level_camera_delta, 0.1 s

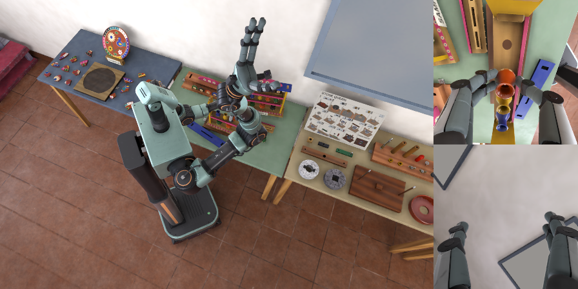R 93 467 445, 32 -93 -20, -23 -28 93, 126, tips 0 -75 146, 12 74 147, -12 74 147. L 70 1631 998, 0 100 1, -41 1 -91, 27, tips 0 23 145, 12 -21 147, -12 -22 146. Base. Camera 2553, -2 90 44, 100 3 0

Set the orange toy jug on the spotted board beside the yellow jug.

R501500502500500500500i500500500 L499503500500500500485t500492497i500508498m500505499
